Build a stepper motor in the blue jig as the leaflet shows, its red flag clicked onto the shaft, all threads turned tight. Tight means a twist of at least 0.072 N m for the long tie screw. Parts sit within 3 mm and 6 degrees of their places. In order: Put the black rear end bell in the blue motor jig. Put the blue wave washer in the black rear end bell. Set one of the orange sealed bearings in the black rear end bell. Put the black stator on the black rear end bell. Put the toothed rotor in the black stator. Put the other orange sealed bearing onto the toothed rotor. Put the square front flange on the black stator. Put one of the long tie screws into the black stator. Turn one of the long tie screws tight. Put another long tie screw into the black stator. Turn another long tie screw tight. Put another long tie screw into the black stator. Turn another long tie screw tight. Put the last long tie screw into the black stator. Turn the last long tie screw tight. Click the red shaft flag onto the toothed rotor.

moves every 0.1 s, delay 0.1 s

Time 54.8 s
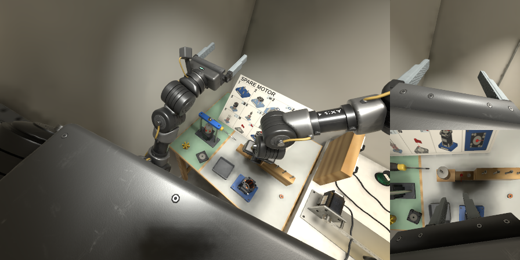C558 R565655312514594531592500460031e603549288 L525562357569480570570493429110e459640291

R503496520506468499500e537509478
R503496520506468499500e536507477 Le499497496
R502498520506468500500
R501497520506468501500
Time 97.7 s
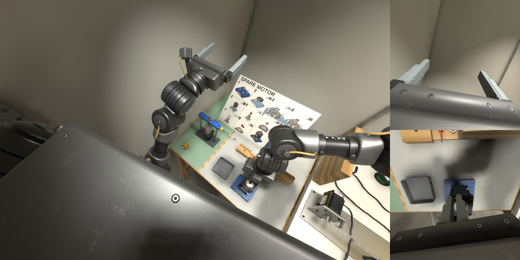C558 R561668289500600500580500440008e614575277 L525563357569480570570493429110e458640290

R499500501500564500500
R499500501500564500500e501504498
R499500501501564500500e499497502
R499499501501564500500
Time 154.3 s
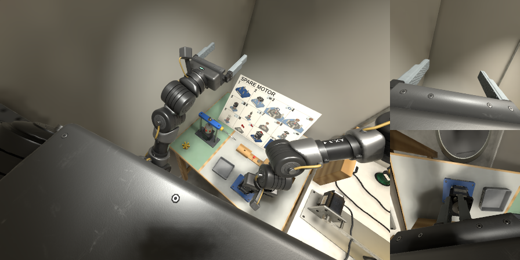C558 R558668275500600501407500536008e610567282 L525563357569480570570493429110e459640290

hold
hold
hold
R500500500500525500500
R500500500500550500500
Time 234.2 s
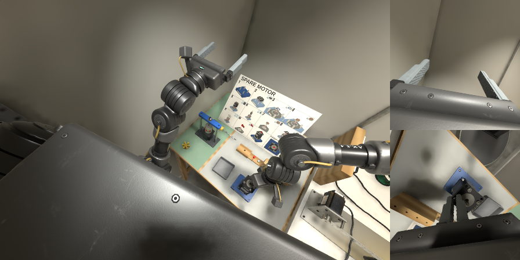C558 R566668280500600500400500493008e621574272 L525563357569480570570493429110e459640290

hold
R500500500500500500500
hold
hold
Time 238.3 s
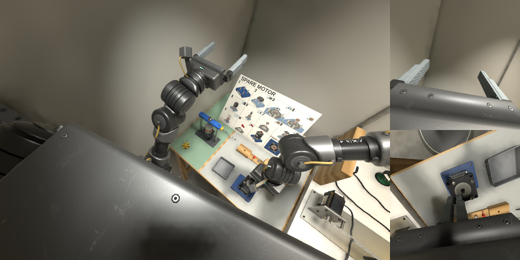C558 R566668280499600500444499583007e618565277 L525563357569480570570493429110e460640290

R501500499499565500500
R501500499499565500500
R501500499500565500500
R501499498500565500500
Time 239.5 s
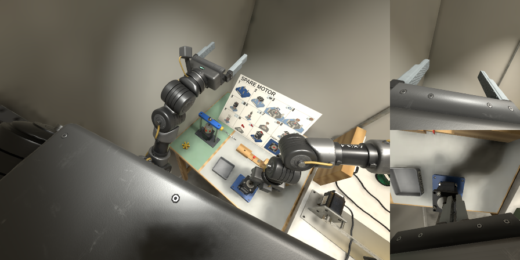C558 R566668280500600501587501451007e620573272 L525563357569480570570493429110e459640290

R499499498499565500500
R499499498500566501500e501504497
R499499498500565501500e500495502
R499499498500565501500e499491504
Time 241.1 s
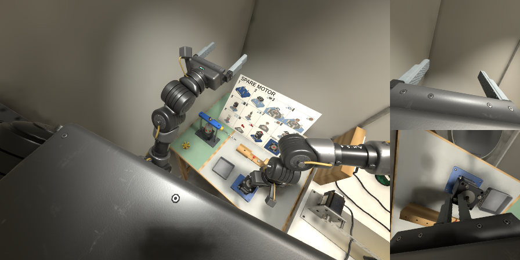C558 R566668280500600501400500508014e621574272 L525563357569480570570493429110e459640290

hold
R499500500500475500500e499495503
R499500500500451500500
R499500500500436500500
R499500500500435500500
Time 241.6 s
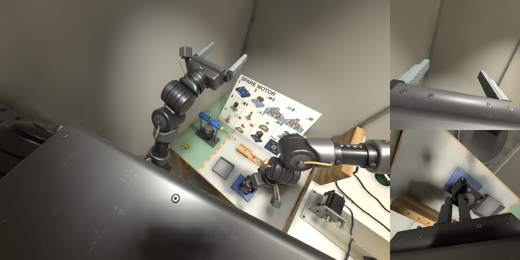C558 R566668280500600500403500477014e620572273 L525563357569480570570493429110e459640290

R500500500500435500500e498493504
R501500499500435500500
R500500500500435500500
R500500500500435500500e497493504
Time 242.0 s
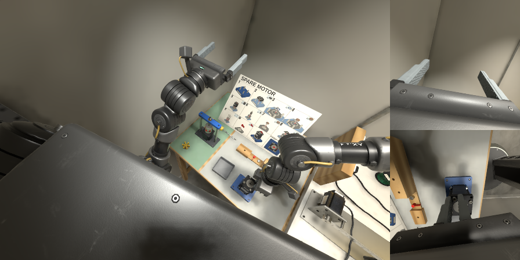C558 R566668280499600500467500405014e620570274 L525563357569480570570493429110e459640290

R500499500501435500500
R500499500501436500500
R500500499500435500500e497494504
R499500500500435500500
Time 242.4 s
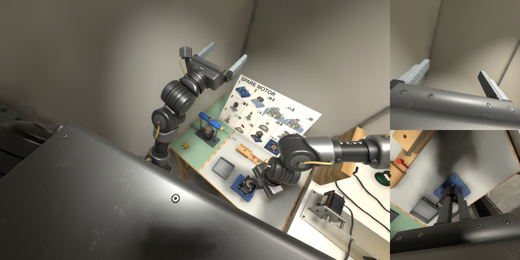C558 R566668280500600500544500410014e619568275 L525563357569480570570493429110e459640289

R500500500501435500500
R500500500501436500500e496493504
R500500500500436500500
R500500500500435500500
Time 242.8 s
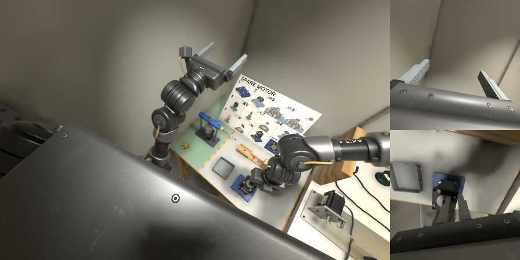C558 R566668280500600500599500489014e617565278 L525563357569480570570493429110e459640290

R500500500500435500500e501501499
R500500500501434500500
R500500499500435500500
R500499500500436500500
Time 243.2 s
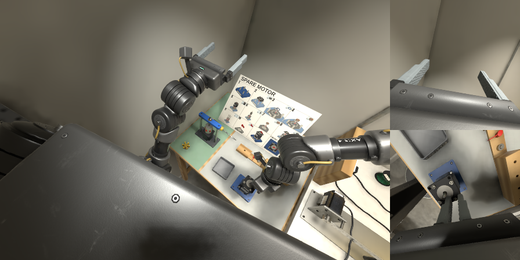C558 R566668280500600500578500562014e617565277 L525563357569480570570493429110e459640289

R500499500500435500500
R500500500501435500500e503504497
R500500500501435500500
R500500499500435500500
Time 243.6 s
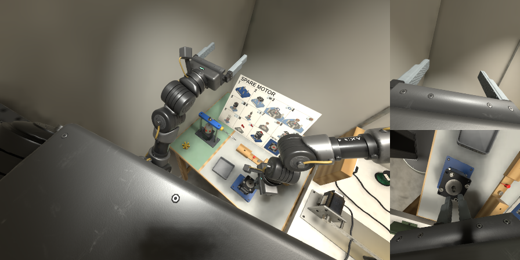C558 R566668280500600500490499599014e618565277 L525563357569480570570493429110e460640290

R500500500500435500500
R500500500500439500500
R500500500500460500500
R500500500500483500486
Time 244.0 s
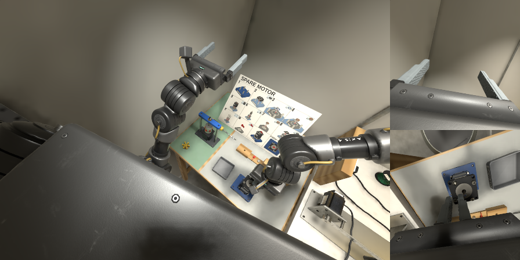C558 R565668280499600500423499564014e617563278 L525563357569480570570493429110e459640290

R500500500
hold
hold
hold
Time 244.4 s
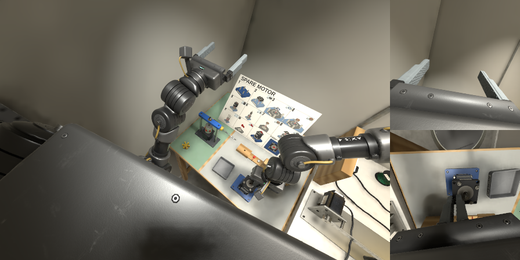C558 R566668280499600500415500552007e616563279 L525563357569480570570493429110e459640290

hold
R500500500500525500500
R500500500500550500500
R500500500500563500500
R500500500500564500500
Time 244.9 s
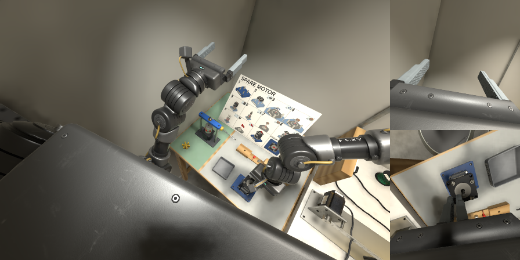C558 R565668280500600500444500583007e617564278 L525563357569480570570493429110e460640290

R501500499500565500500e502505497
R501500499500565500500
R501500499499564500500
R501500498499565500500
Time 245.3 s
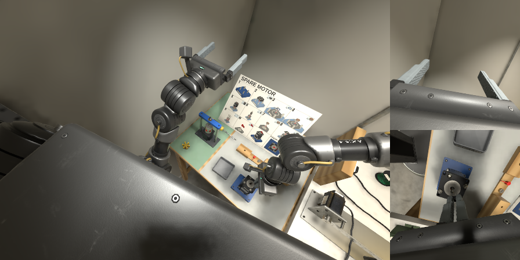C558 R566668280500600501529500596007e618567276 L525563357569480570570493429110e460640290

R501500498500565500500e502505497
R500499497500565500500
R500499497499565500500
R500499497499565500500
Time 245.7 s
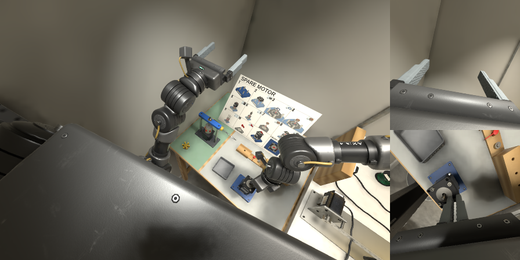C558 R566668280500600501593500537007e619569274 L525563357569480570570493429110e459640289

R499500497499564501500e502505497
R499499497499564501500
R499499497499565501500
R498499497499565501500
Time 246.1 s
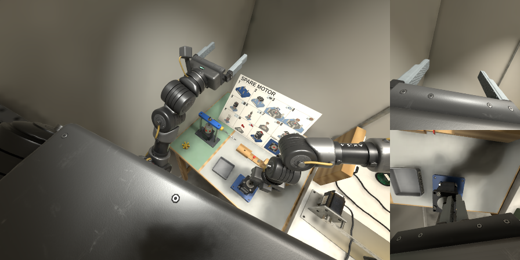C558 R566668280500600501587501451007e620571273 L525563357569480570570493429110e459640290

R498499497499565500500
R498499498499564500500e500504499
R498499498499565501500
R498499498500564501500e500503498
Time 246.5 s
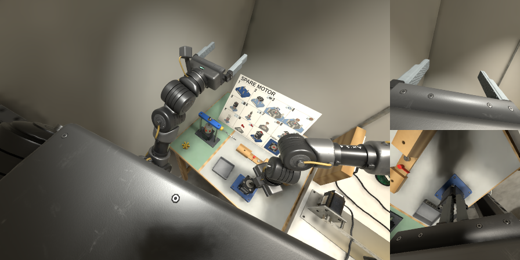C558 R566668280500600501516500401007e620574272 L525563357569480570570493429110e459640290

R497499498500564501500e497494504
R498499499500564501500
R498499499499565501500e499498501
R498499499499565501500
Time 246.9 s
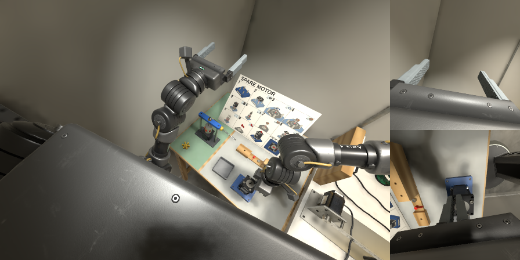C558 R566668280500600501433501425007e620574272 L525563357569480570570493429110e459640289

R498499500500565501500
R498499500500560501510
R498499500500540501507
R499499500500517500500
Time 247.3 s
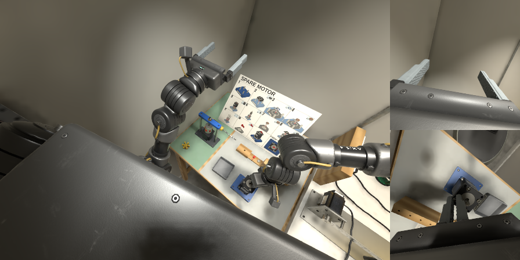C558 R565668280500600500400500500011e621576271 L525563357569480570570493429110e459640290

hold
R500500500500500500500
hold
hold
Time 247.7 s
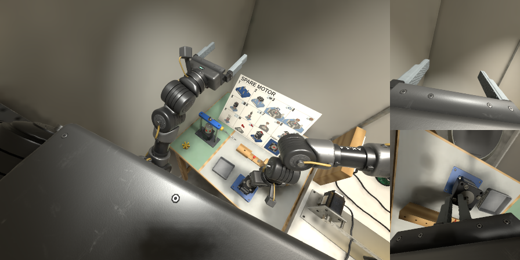C558 R566668280500600500400500508014e621576271 L525563357569480570570493429110e460640290

hold
hold
R500500500500475500500e499494503
R500500500500450500500
R500500500500436500500
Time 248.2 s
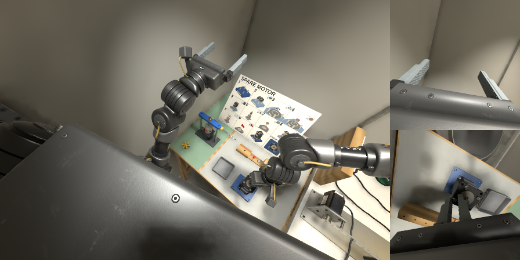C558 R566668280500600500401500487014e621575272 L525563357569480570570493429110e459640290

R500500499500436500500
R500500500501436500500e498493504
R500500500501436500500
R500500500500436500500
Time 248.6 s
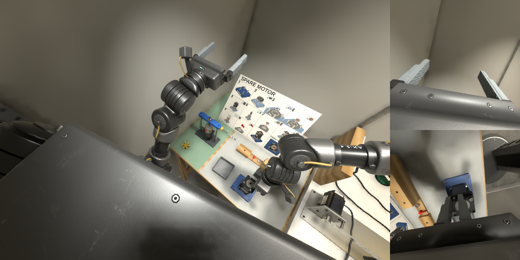C558 R566668280499600500439500421014e621573272 L525563357569480570570493429110e459640290

R500499500500435500500
R500499500500435500500e497493504
R500500500501435500500
R500500500501435500500
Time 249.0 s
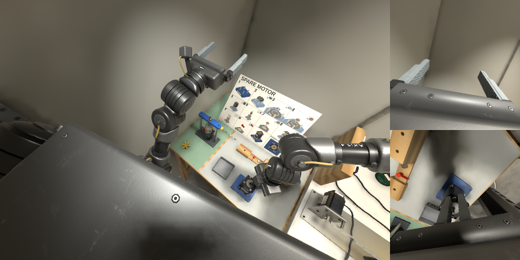C558 R566668280499600500533500406014e620570274 L525563357569480570570493429110e459640290

R501500499501435499500e497492505
R500500500500435499500
R500500501500435500500
R499500500500436500500
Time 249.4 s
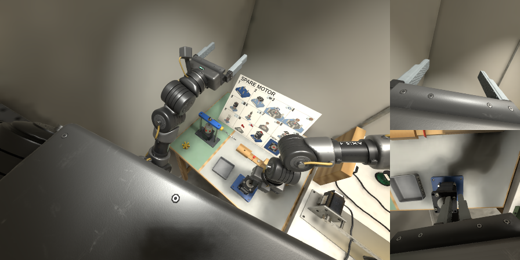C558 R566668280500600500594500467014e618568276 L525563357569480570570493429110e459640290

R500499500500436500500e497493504
R500500499500435500500
R500500500500435500500
R500500499500435500500e498494503
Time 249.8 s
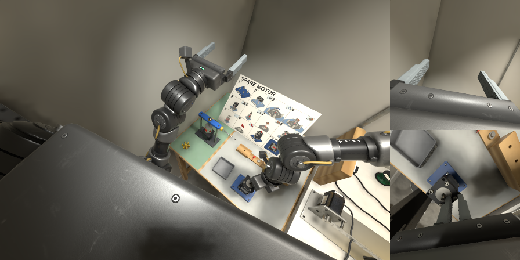C558 R566668280500600500585500553014e617566277 L525563357569480570570493429110e459640290

R500499500500436500500
R500500500500436500500e500500500
R500500500500435500500
R500500500500435500500
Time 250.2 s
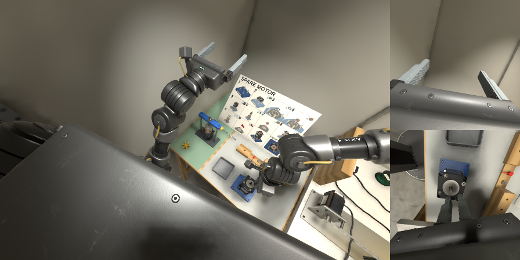C558 R566668280500600500512500599014e617565278 L525563357569480570570493429110e460640290

R500499500500435500500
R500500500500436500500
R500500500500440500500
R500500500500460500500
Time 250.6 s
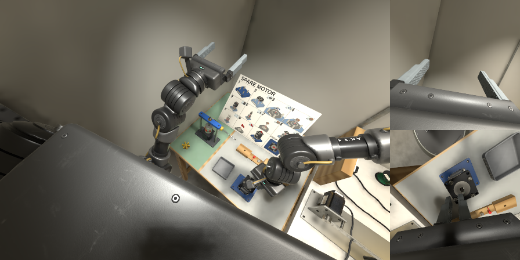C558 R566668280500600500438500579014e616563278 L525563357569480570570493429110e459640290

R500500500500483500485
hold
R500500500
hold
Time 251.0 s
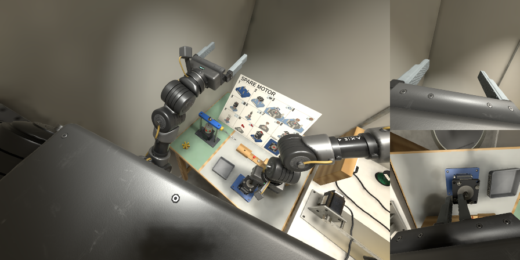C558 R566668280500600500415500552008e616563279 L525563357569480570570493429110e459640290

hold
hold
R500500500500525500500
R500500500500549500500
R500500499500564500500
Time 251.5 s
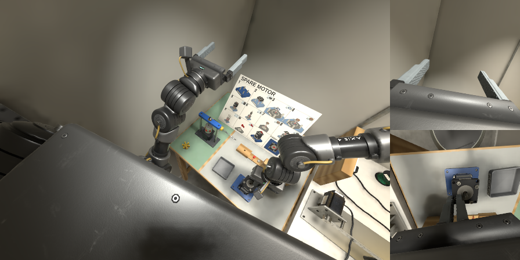C558 R566668280500600500421500561008e616563278 L525563357569480570570493429110e460640290

R500500499500564500500e503505497
R501500499500565500500
R501500499500565500500
R501500499500565500500
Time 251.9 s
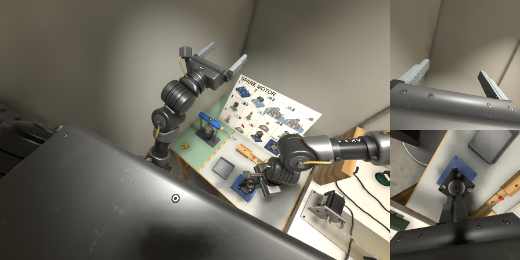C558 R566668280500600500508500600008e618567276 L525563357569480570570493429110e460640289

R501500498500564501500e503504496
R501500498500565501500
R500500498499565500500
R500500497499564500500
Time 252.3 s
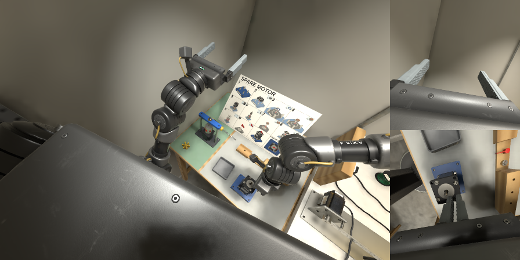C558 R566668280499600501576500565008e619568275 L525563357569480570570493429110e459640289

R500500497499564500500
R500500497499564501500e503505496
R499500497499565501500
R499500497499564501500
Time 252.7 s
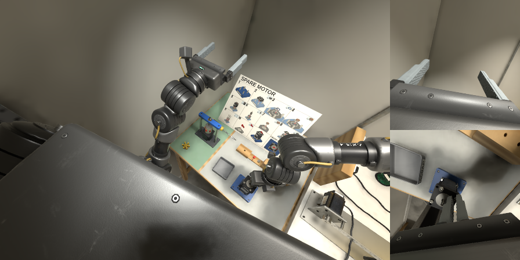C558 R566668280500600501598500482008e620571273 L525563357569480570570493429110e459640289

R499500497499564500500
R499500497499565501500e501505497
R498499497499565501500
R498499498499564501500
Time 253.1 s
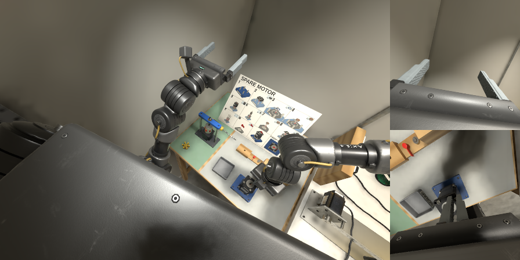C558 R566668280500600501538501407008e621573272 L525563357569480570570493429110e459640290

R498499498499564501500
R498499498499565501500e500503498
R498499499499565500500e499494504
R498499499499565500500e498493505
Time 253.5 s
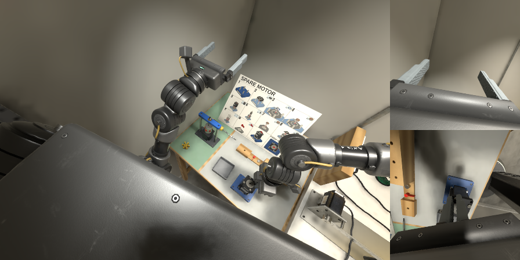C558 R566668280500600501462500408008e621575271 L525563357569480570570493429110e459640290

R498499499500565501500
R498499499500565501500
R499499499500561501510e501504497
R499499500500540501507
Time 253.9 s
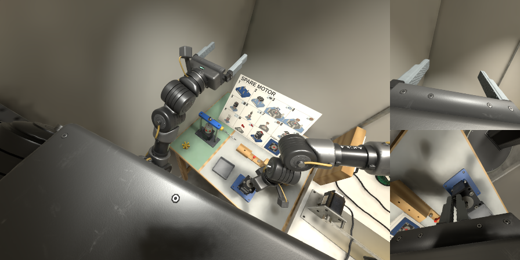C558 R566668280500600500404500472008e621575271 L525563357569480570570493429110e459640290

R499499500500517500500
hold
hold
hold
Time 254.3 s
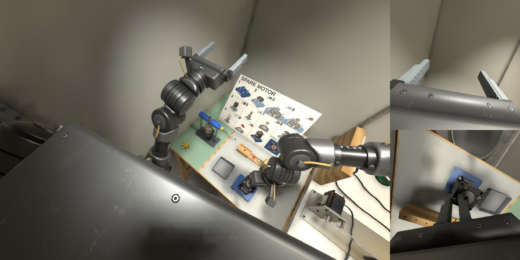C558 R566667280500600500400500507015e621575272 L525562357569479570570493429110e460640290

R501501500500476500500
R501501500500451500500
R501500500500438500500e500494502
R500500500500437500500
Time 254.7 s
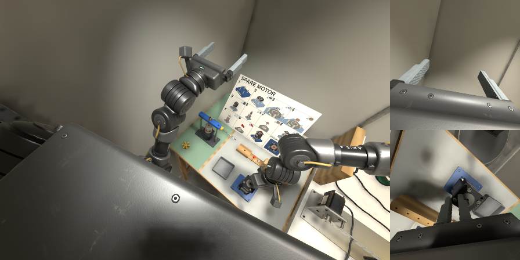C558 R566668280500600500403500476015e621575271 L525563357569480570570493429110e459640290

R499500500500437500500
R500500499500436500500e498492504
R500500500500436500500
R500500500501436500500
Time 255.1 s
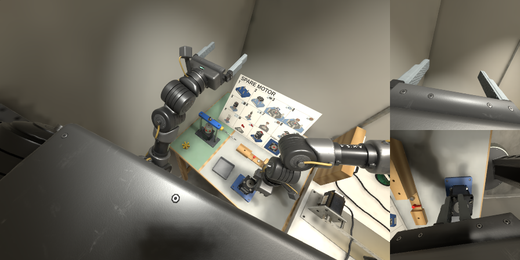C558 R566668280500600500456500410015e620572273 L525563357569480570570493429110e460640290

R499500500501437500500
R500500500500437500500e498493504
R500500500500437500500
R500500500500437500500
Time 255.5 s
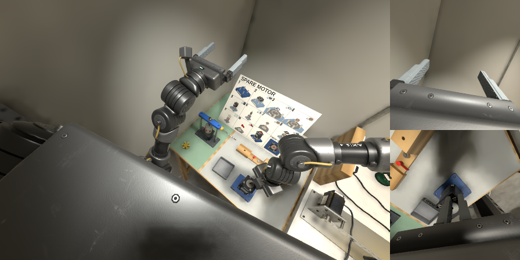C558 R566668280500600500541500409015e620570274 L525563357569480570570493429110e459640290

R500500500500436500500
R500500499501437500500e497493504
R500500499501436500500
R499500499500437500500
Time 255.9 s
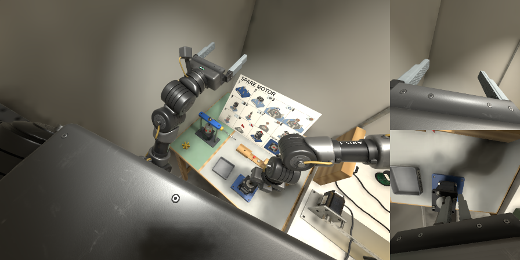C558 R566668280500600500596500473015e619568275 L525563357569480570570493429110e459640290

R500500500500437500500
R500500500500436500500e496492505
R501500500501437500500
R500500500501440500500
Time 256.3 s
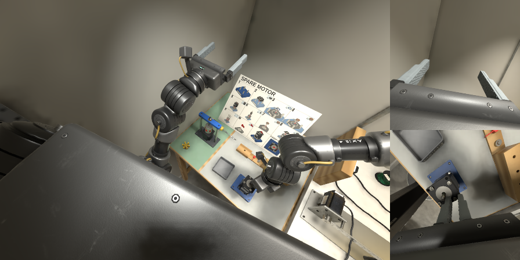C558 R566668280500600500576500565014e617564278 L525563357569480570570493429110e459640290

R500500499500461500500e500502499
R500500499500484500485
R500500500500497500500
hold
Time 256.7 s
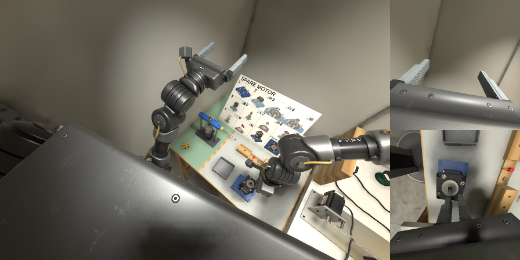C558 R566668280500600501540500592008e617565277 L525563357569480570570493429110e459640290

hold
hold
hold
R500500499500524500500
R500500499500548500500
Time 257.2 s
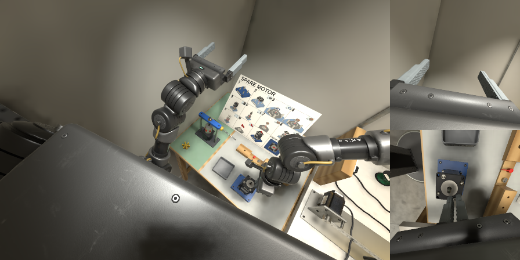C558 R566668280500600500541500591007e617565277 L525563357569480570570493429110e459640289

R500500499500561500500
R500500499500560500500
R500500499500547500500e500503499
R500500499499532500500
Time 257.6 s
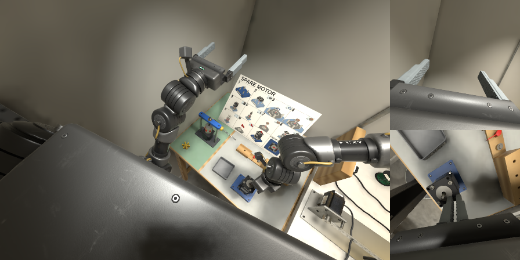C558 R566668280500600501590500543007e619568276 L525563357569480570570493429110e459640289

R500500499499523500500
R500500499500521500500
R500500499500520500500
R500500499500523500500
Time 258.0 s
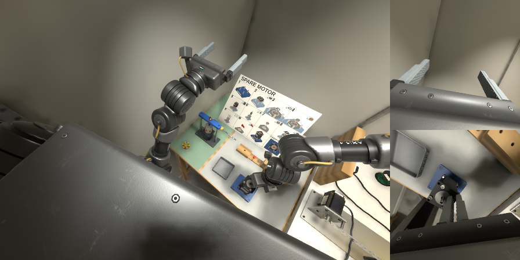C558 R566668280500600500600500506007e619568275 L525563357569480570570493429110e460640289

R500500499499536500500
R500499499499547500500
R500500499500538500500e501502499
R500499499500521500500
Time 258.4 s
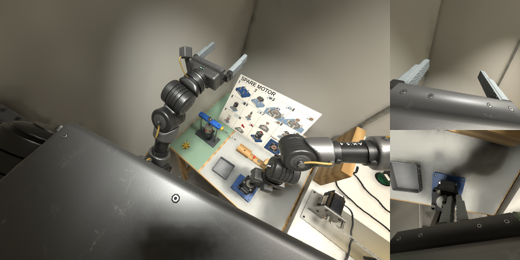C558 R566668280499600500592501460007e620570274 L525563357569480570570493429110e459640290

R500499499500509500500
R500499499500506500500
R500499499500505500500
R500499499500505500500
